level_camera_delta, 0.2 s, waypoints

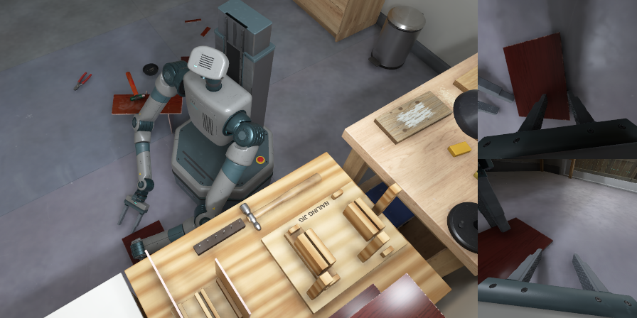R -553 1970 766, -42 58 -70, -86 0 51, 79. L -435 1958 610, -13 97 21, 51 25 -83, 52. Base. Camera 1987, 3 85 52, 100 -3 0

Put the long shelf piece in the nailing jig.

R501501497500500500501 L497483504499500499499 B500500500
